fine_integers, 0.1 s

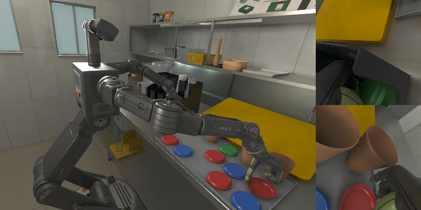R 429 -735 43, -10 -13 -99, 82 -57 -1, 71, tips 15 -12 123, 15 104 124, 6 44 74, -10 40 66, -22 39 60. L 589 -54 30, 8 17 -98, -75 66 5, 56, tips 15 1 125, 15 -95 126, 6 -44 67, -10 -42 59, -22 -40 54. Base. Camera -198 -904 512, 54 76 -36, 83 -55 6
42920,-73536,4276,27146,14150,-2334,7071,1477,-1202,12272,1526,10360,12442,620,4378,7413,-1009,3988,6610,-2162,3919,5962,58859,-5395,2970,-12266,27255,1793,5592,1531,141,12494,1520,-9534,12599,605,-4367,6656,-987,-4198,5915,-2162,-4047,5386,0,0,0

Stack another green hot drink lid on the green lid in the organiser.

42917,-73501,4294,27145,14151,-2322,7044,1487,-1295,12275,1528,10530,12379,622,4390,7372,-1014,3980,6610,-2096,3935,5906,58829,-5372,2965,-12254,27268,1809,4124,1502,5,12559,1557,-8922,12689,601,-4364,6700,-991,-4209,5891,-2135,-4050,5384,4,-4,-1
